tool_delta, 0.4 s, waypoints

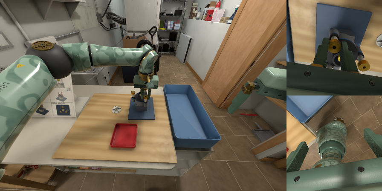R 310 209 155, 0 100 0, 88 0 -47, 110. L 13 342 386, 0 100 1, -100 0 8, 23. Camera 494, 0 65 76, 100 0 0

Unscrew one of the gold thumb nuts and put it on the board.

R500500500 L500501501499500441495
